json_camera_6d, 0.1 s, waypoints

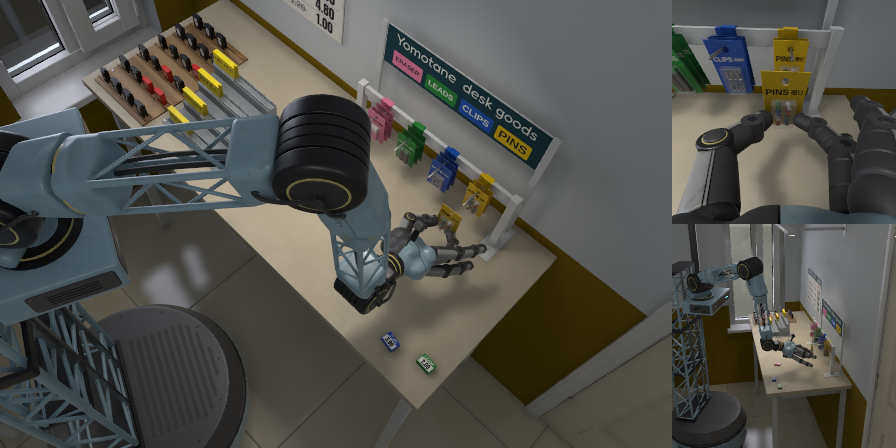R 232 14 1304, 66 -38 65, 69 65 -32, 27, tips 0 -27 176, 30 95 176, 0 23 178, -30 95 177. Base. Camera 2087, 4 -50 -86
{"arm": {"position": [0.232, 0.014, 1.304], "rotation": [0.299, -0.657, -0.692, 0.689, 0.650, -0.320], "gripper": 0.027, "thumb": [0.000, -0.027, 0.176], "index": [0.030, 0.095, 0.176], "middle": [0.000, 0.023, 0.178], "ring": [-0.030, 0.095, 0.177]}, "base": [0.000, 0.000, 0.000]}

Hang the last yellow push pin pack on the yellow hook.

{"arm": {"position": [0.242, 0.017, 1.305], "rotation": [0.255, -0.649, -0.717, 0.683, 0.646, -0.342], "gripper": 0.012, "thumb": [0.000, -0.019, 0.174], "index": [0.030, 0.094, 0.177], "middle": [0.000, 0.010, 0.174], "ring": [-0.030, 0.095, 0.177]}, "base": [0.000, 0.000, 0.000]}
